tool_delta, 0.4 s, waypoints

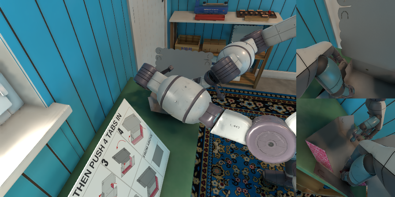R 174 627 656, 12 96 27, -94 3 33, 0, tips 22 48 153, 25 63 155, 9 56 77. L 10 607 717, 34 93 15, 41 -1 -91, 47, tips 21 -12 153, 21 -104 154, 9 -54 93. Base. Camera 1391, -5 68 74, 100 8 0

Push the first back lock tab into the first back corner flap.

R503500514501500499500t502527489i505474488m500499502 L522520500500501500501t501501500i500500500m500500500 B500500500
